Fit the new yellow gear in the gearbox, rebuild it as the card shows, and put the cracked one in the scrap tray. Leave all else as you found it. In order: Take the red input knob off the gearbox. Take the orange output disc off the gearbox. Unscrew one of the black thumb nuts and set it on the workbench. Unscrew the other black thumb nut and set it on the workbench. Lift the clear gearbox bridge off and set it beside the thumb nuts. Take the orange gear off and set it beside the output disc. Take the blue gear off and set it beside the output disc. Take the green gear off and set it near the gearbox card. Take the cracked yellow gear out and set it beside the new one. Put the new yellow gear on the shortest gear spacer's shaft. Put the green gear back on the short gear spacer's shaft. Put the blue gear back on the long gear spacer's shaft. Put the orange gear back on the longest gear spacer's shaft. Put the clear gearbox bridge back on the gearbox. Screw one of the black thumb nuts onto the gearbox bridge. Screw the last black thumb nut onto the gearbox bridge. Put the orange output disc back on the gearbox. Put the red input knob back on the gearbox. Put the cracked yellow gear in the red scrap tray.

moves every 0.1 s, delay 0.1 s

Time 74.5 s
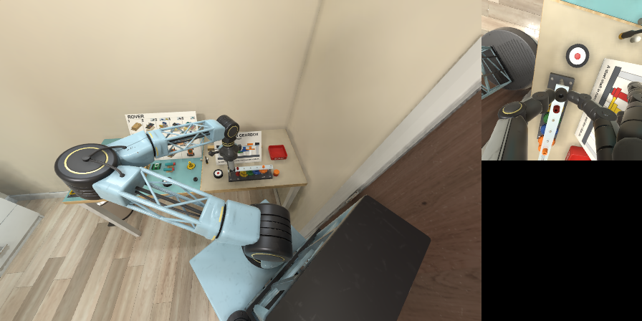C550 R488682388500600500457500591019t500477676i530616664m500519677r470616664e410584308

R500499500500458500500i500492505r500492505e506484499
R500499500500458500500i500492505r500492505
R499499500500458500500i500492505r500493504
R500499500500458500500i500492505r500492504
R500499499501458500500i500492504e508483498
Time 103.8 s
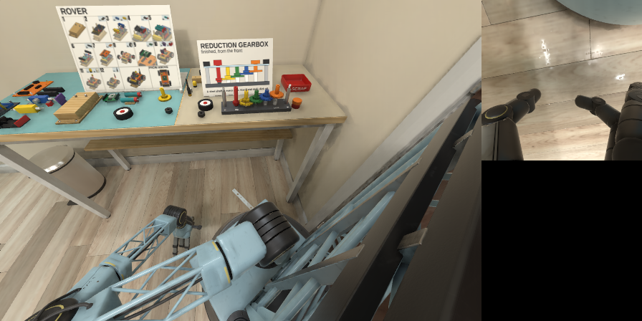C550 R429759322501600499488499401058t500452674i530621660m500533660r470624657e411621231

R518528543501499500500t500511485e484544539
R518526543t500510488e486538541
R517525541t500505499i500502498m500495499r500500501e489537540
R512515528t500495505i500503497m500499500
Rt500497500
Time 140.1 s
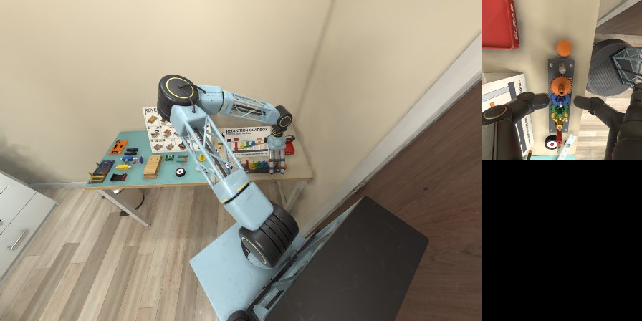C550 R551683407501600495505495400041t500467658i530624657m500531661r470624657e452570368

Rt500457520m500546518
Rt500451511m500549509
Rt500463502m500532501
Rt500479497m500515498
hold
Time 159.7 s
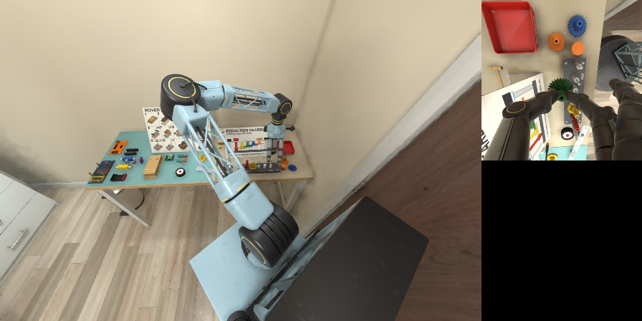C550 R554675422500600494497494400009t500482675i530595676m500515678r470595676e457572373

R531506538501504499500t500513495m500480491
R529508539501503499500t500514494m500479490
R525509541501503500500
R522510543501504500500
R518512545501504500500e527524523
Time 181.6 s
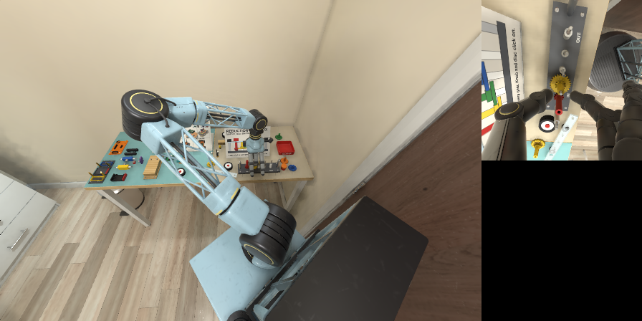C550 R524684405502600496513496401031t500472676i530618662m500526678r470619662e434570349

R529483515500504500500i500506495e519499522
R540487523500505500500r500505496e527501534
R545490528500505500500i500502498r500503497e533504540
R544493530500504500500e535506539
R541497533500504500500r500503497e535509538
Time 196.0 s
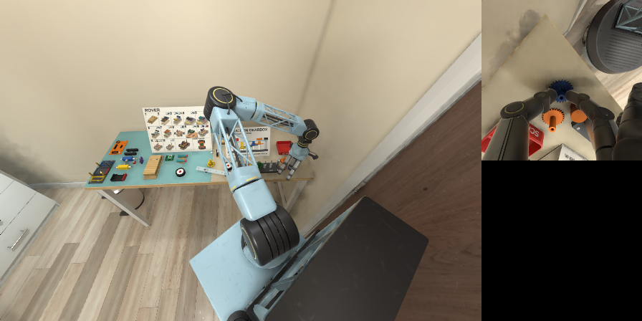C550 R588701406498600496433496426012t500481676i530624658m500516679r470621660e481591396

Rt500504498i500499501m500491496r500502498
R500499500t500505497i500497503m500490495r500499500
R500494500t500507498i500495504m500488496r500498502
R501487500t500508498i500494505m500488496r500498501
R501478499t500509497i500494505m500487495r500498501
R499469499500499500500t500507498i500492506m500490496r500496503
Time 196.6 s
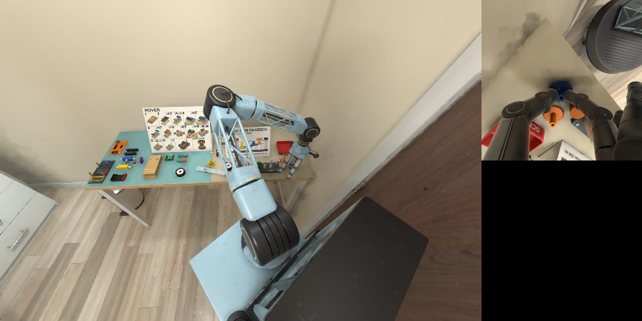C550 R588696406498600496433496426010t500481676i530618663m500514678r470613667e481588394

R493462500500494500500i500492506r500497502
R485460500500488500500t500507497i500494504m500488495r500499501e483475482
R473462500500485501500t500509496i500494504m500486494e473477477
R461467500499484500500t500510496i500495503m500484493r500501499e465478471
R454476500499484500500t500511496i500495503m500482492e461481468
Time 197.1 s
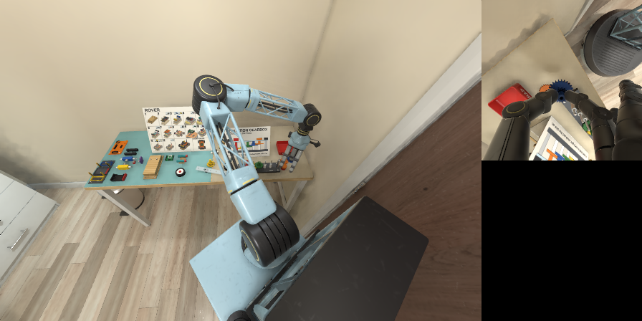C550 R577676406499600496450496414009t500482675i530607670m500514678r470608670e469575383

R451485500500484500500t500512495i500496502m500480491e461485467
R451497500500484501500t500513495i500496502m500478490r500502498e463491469
R451505500499484501500t500511496i500496502m500481492r500503498
R454511500499484500500t500510496i500495502m500483492
R458514500500484500500t500505498i500495502m500489496
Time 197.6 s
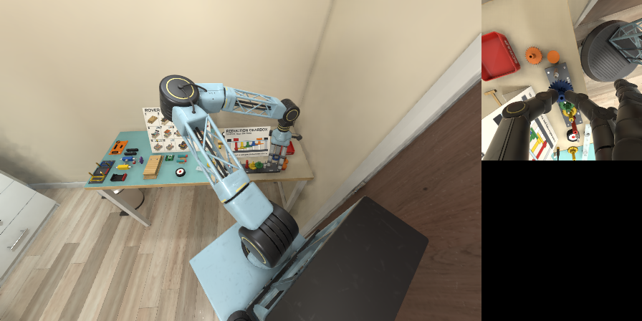C550 R551675405500600495478495403009t500482675i530601674m500514678r470603673e449570366

R467515500500485501500t500506498i500495502m500488495
R478513500500486501500i500496502
R490508500500491501500t500508497m500486494
Rt500510496m500484493
Rt500508497m500486494
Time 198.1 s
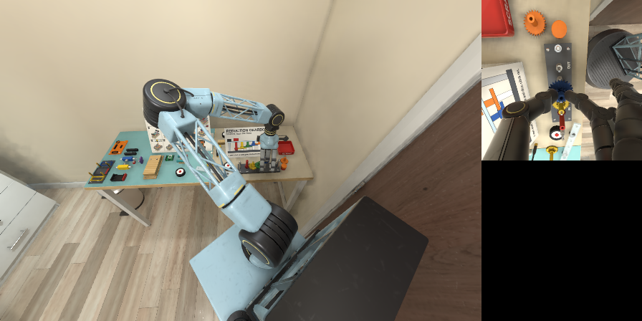C550 R541681405501600495497495400009t500482675i530595676m500514678r470604673e444569360

R500499500500500500500t500506498i500499500m500489496
R500499500
hold
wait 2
R502500501500500499500
R504500501499500498500e496508502
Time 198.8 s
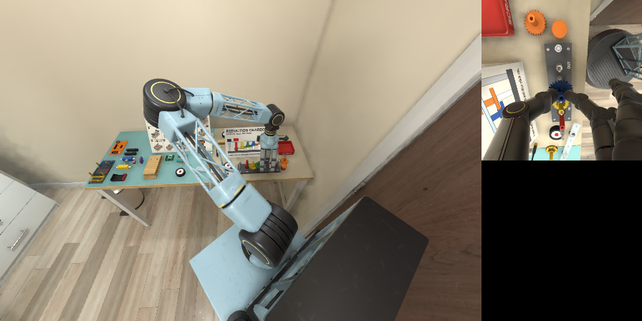C550 R541680405501600495497495400010t500482676i530594677m500514678r470604673e444569360

hold
hold
R500502500
R500504500
R500505500
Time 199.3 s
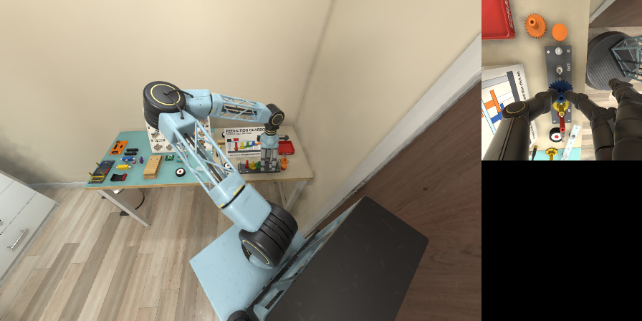C550 R542681406502600494497494400010t500482676i530594677m500514678r470604673e443572361

R501505499
R500505500
R500505500
R500503500
hold
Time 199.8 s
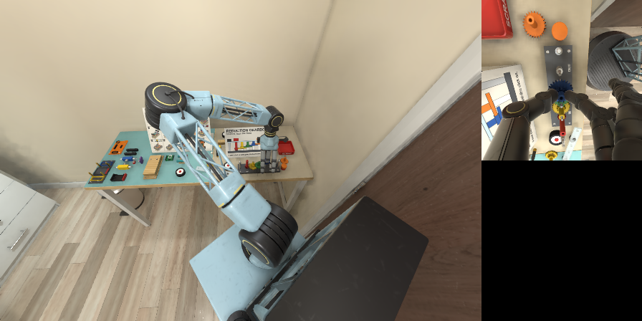C550 R542684406502600494497494400009t500482676i530594677m500514678r470604673e444573362

hold
hold
R500507500
R500514500
R500514500
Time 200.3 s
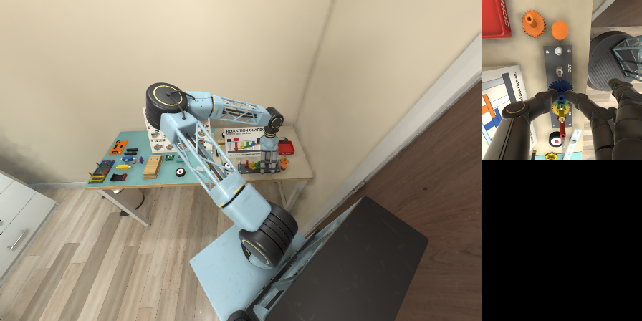C550 R542687406502600494497494400009t500482676i530594676m500514678r470604673e444574363

R500509500t500507497i500501500m500487494
R499507500t500506498m500489496
R499507500
R499507500t500507498m500488496
R499508500t500508497m500486494
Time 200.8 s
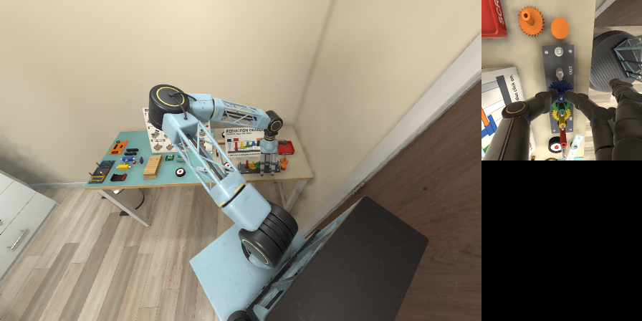C550 R542690406502600494497494400010t500482675i530595676m500514678r470604673e444575365

R498508500t500510496m500484493
Rt500511496m500482493
Rt500512496m500479492
R499507500t500513495m500477490
R498507500
R498505500
R499503500
R499500500
R499498500500499500500
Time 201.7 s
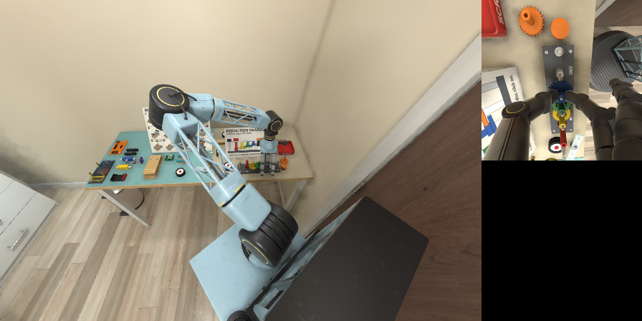C550 R542689406502600494497494400009t500482675i530595676m500515678r470604673e444575364

R499498500500493500500e499499498
R499499500500488501500
R499500500500491501500
hold
R499499500
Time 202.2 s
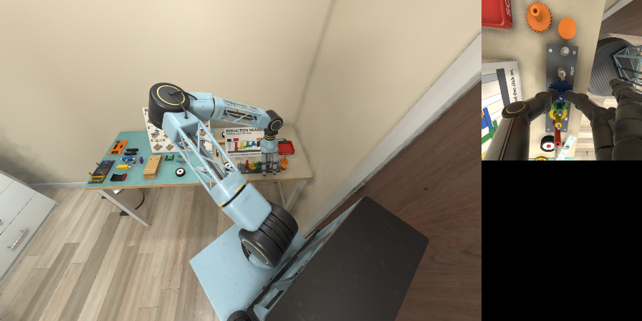C550 R542689406502600494509494401009t500482675i530595676m500514678r470604673e445574364

R499499500501500500500
hold
hold
R500502500
R500504500
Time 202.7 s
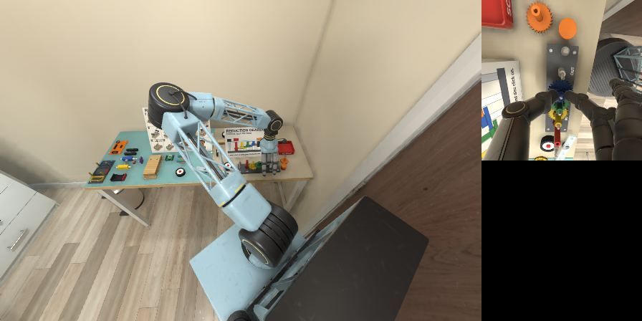C550 R542689406502600494509494401009t500482675i530595676m500514678r470604673e445574364

R499506500
R499506500
R499504500
hold
R499502500
hold
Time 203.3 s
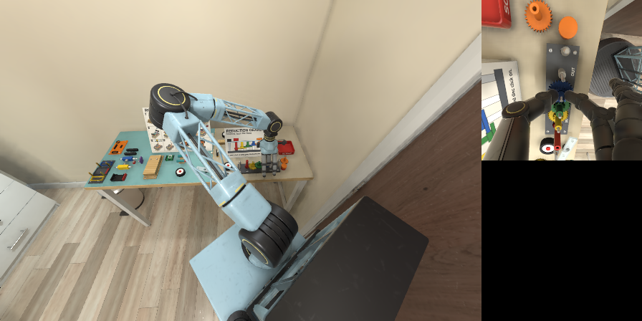C550 R542691406502600494509494401009t500482675i530595676m500514678r470605673e445574365

Rt500512496m500479491
Rt500505498m500491496r500502499
Rt500499500m500500501r500501500
Rm500501500
Rt500499500m500501500
Rt500499500m500501500
Rt500498500i500502499m500502500r500502499
R500497500500501500500t500494500i500507497m500508500r500505497
R500491500t500489500i500517491m500512500r500508494
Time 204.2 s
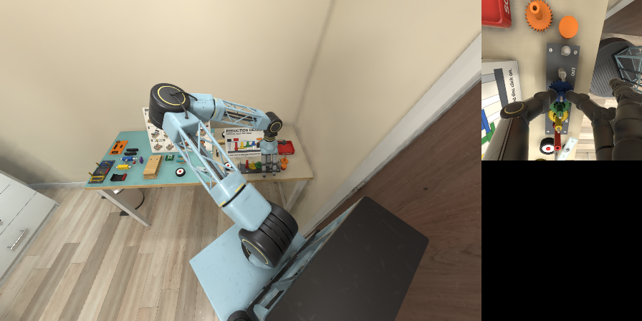C550 R542691406502600495509494401016t500479675i530597675m500518678r470606672e445574364

R500484500t500491500i500521487m500509500r500515489
R500480499t500496500i500519487m500504500r500512491e498492493
R504478501500497500500e501491495
R509477504500492500500t500501500i500508494m500499500r500505496
R519479508500489500500i500504496r500505496
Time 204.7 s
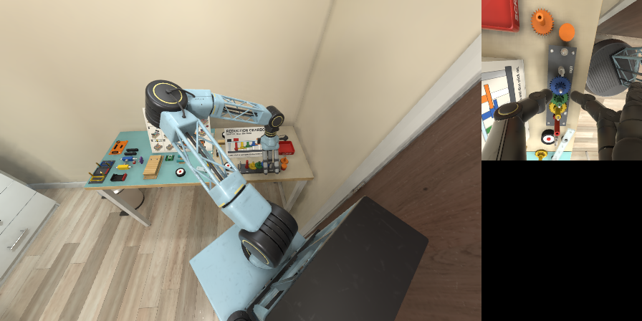C550 R544680406503600495514495401032t500471675i530622660m500526678r470618663e446569361

R528482511500489500500r500505496
R533489514500489500500i500503497r500505495
R535496515500489500500i500505496e529498523
R536506515501489500500e530504526
R536517516501490500500i500503497
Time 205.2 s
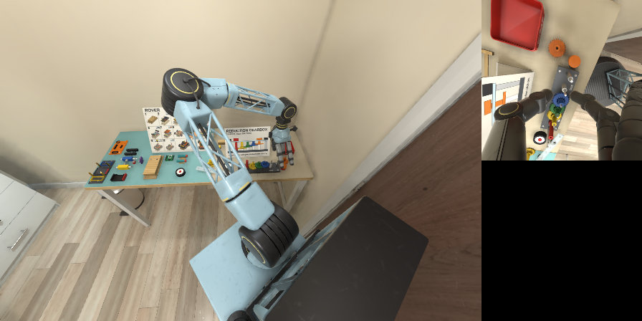C550 R561676414503600495534495406031t500472675i530624658m500526678r470624657e460566372

R536527515501490500500
R533534514501489500500
R526533511501489500500
R517528507501490500500
R509517504501493499500
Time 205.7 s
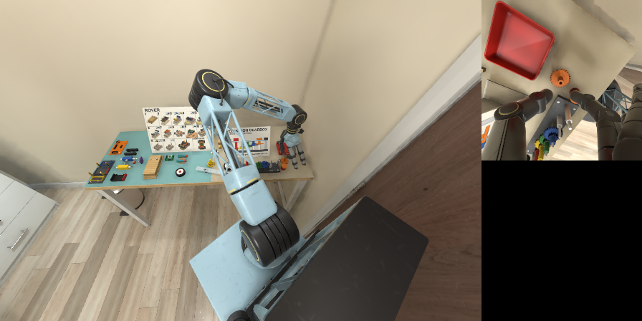C550 R576692420503600496552495415031t500472675i530625657m500526678r470624657e476573386

R503507501
hold
R499500500501500500500
hold
R500500500
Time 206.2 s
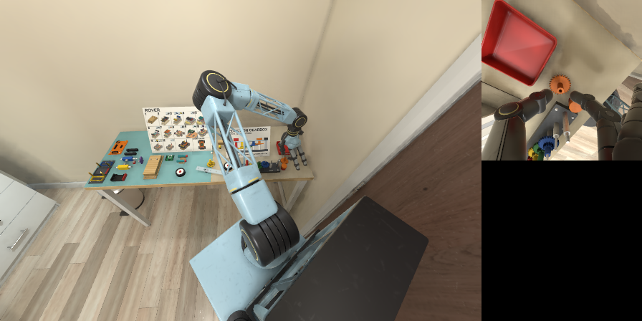C550 R577694421503600497555496416031t500472675i530625657m500526678r470624657e477573386

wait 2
R500506500e498507503
R499512500
R499516500
R500516499
R500513499
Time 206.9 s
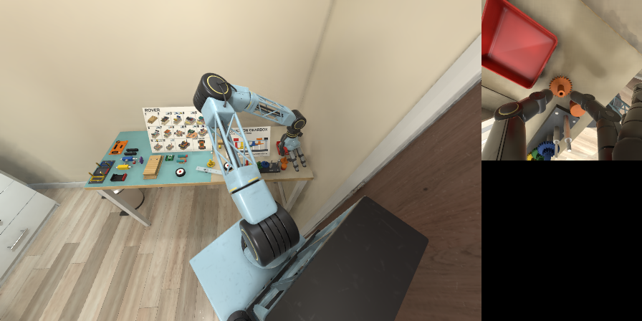C550 R577699421503600497555496416031t500472675i530625657m500526678r470624657e477577388

R500508500
R500504500
R500501500
hold
hold
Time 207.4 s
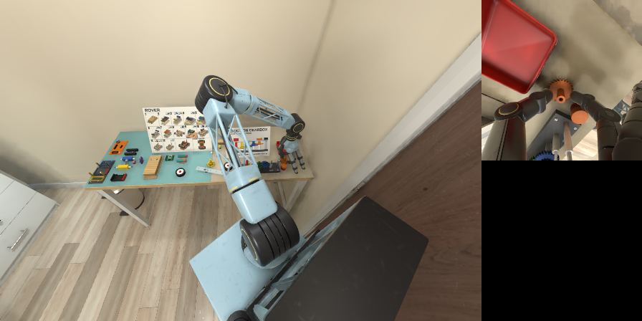C550 R577702421503600497555496416031t500472675i530625657m500526678r470624657e478578389

R500500501t500502500m500497500
R501499502t500504500m500495500
hold
Rt500504501m500495500
Rt500504500m500495500
Rt500504500m500495500
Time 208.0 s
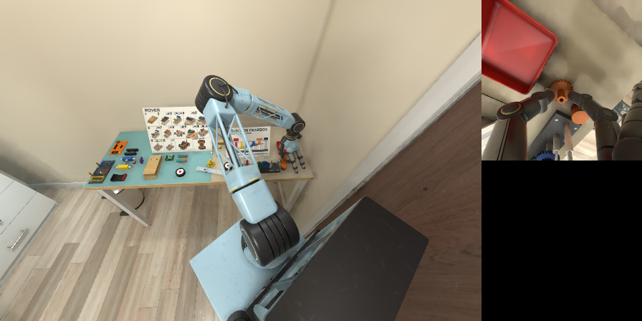C550 R577702421503600497555496416021t500476676i530625657m500520678r470624657e478578389

Rt500505500m500495500
Rm500495500
Rt500504500m500495500
R500499500500501500500t500502499m500496498
R500495500t500507497i500495505m500488495r500496504
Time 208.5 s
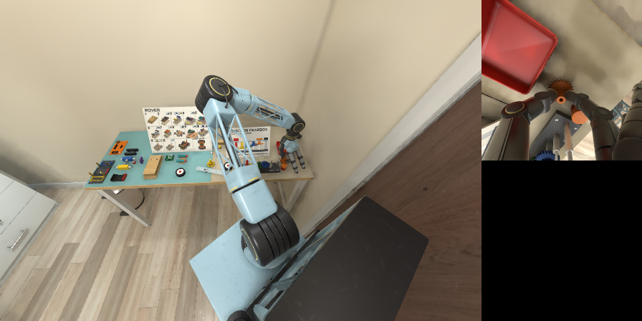C550 R577702421503600497554496416012t500480676i530625657m500515679r470624657e478578389

R500488500t500512495i500493506m500481491r500493506
R500477499t500513494i500493506m500480490r500493506
R499468498500501500500t500514495i500492506m500480491r500492506
R495462497500506500500i500492506r500492506e489484486
R490460494499512500500t500513495i500492506r500492506e483486484
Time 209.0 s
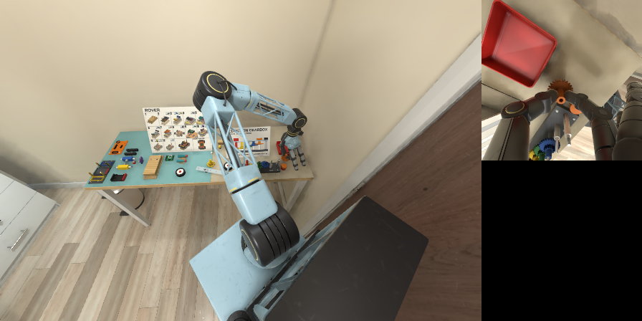C550 R576691421503600498552496415008t500482675i530615665m500513677r470616664e475571384

R480463489499516500500i500492505r500492505e477487480
R472468484499517501500i500492505r500492505e472487476
R467478481499516501500i500494504r500492505
R466488480499516500500i500493504r500492505
R467498481499516500500i500496502r500493503
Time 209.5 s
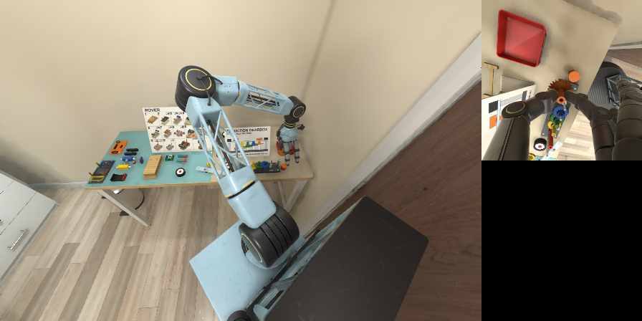C550 R564674414502600497526496404008t500482675i530604672m500513677r470604672e460565372

R468505483499516501500
R476511487499516501500i500498501r500497501e478512491
R485514492499515500500i500497501r500497501
R493514496499509500500
R498512499
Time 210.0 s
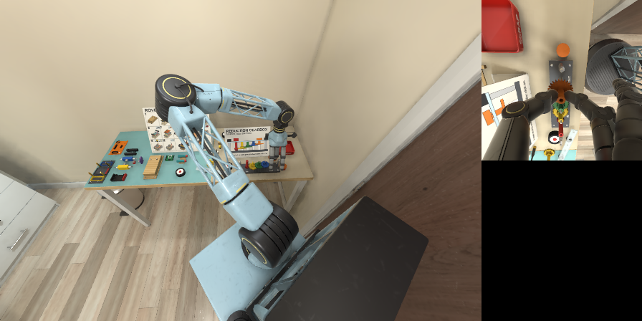C550 R551679406502600495498495400008t500482675i530598675m500513677r470596675e450570367

Ri500497501
R500502500
hold
hold
hold
R501500500500494500500
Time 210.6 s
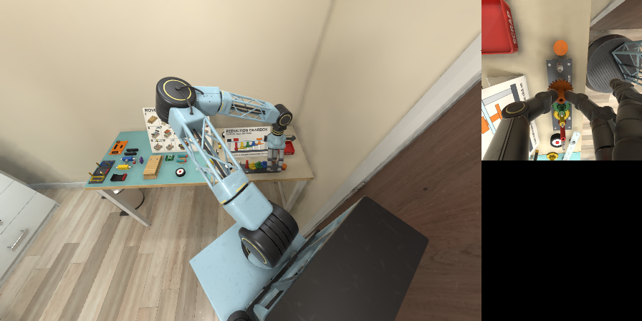C550 R551681406501600495497495400008t500482675i530595676m500513677r470595676e450571367

R502500500500489500500
R502500500500491500500
R501500500500497500500
R500501500
R500502500500500500500
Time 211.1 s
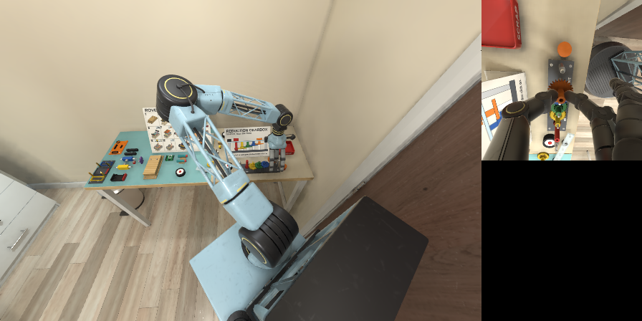C550 R552681406502600495508495400008t500482675i530595676m500513677r470595676e451569367

R500503500
R500504500
R499505500
R499505500
R500503500
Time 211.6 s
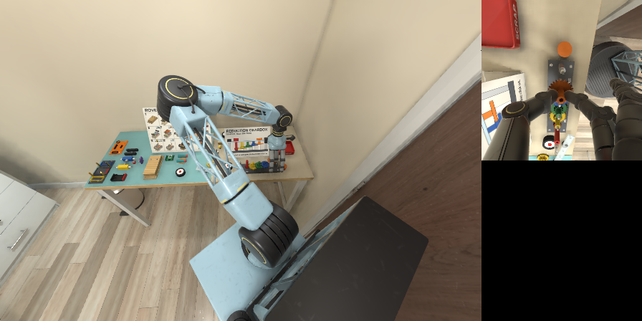C550 R551683406502600495508495400008t500482675i530595676m500513677r470595676e452570368

hold
hold
hold
R500507500
R500512500
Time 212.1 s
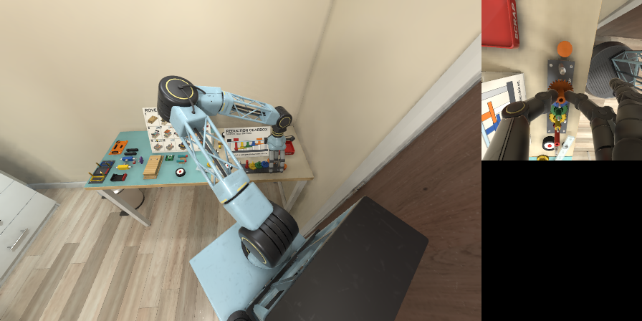C550 R551684406502600495508495400008t500482675i530595676m500513677r470595676e452571369

R500512500e499508505
R500509500e499508504
R500506500
R500504500
R500502500
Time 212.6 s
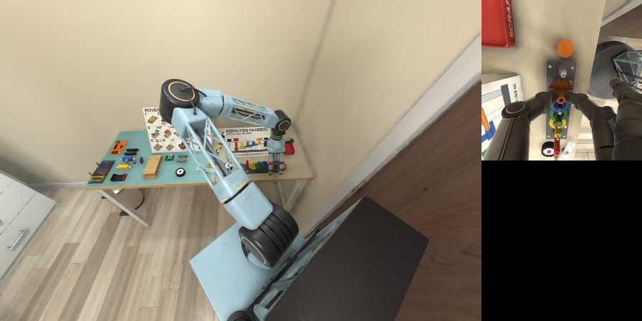C550 R551689406502600495508495400008t500482675i530595676m500513677r470595676e452574370

hold
hold
Rt500493500i500497501m500504500r500496501
Rt500495498i500496502r500495502
Rt500495498i500491504r500491504
Rt500494499i500490504m500504499r500490503
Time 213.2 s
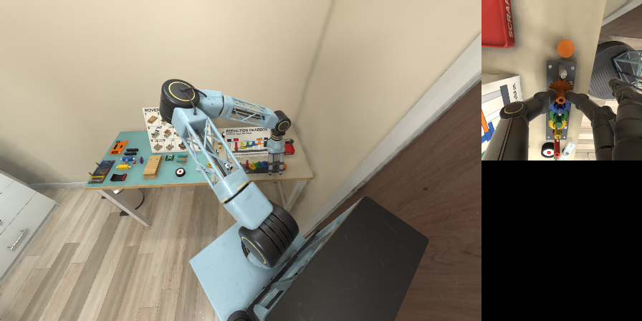C550 R551689406502600495508495400015t500478674i530592677m500516677r470591677e452574370

Rt500489501i500490503m500504499r500490503
Rt500489502i500490503m500505500r500490503
Ri500490503m500506501r500490503
Ri500490503m500507501r500490502
Rt500498501i500490502m500507501r500490502
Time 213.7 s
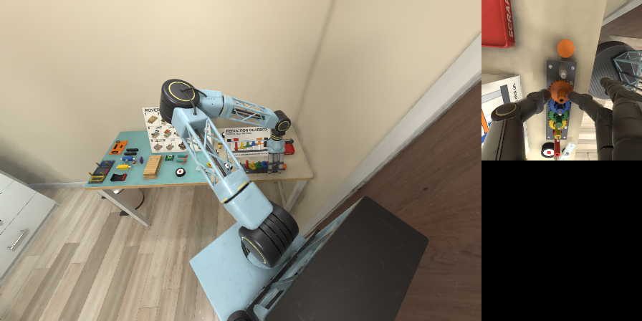C550 R551689406502600495508495400033t500467675i530577683m500523677r470575682e452574370

Ri500490502m500507501r500490502
Ri500490502m500506500r500490502
Ri500490501r500490501
R499499500i500490501r500488501
R493491499500502500500i500492501r500490501
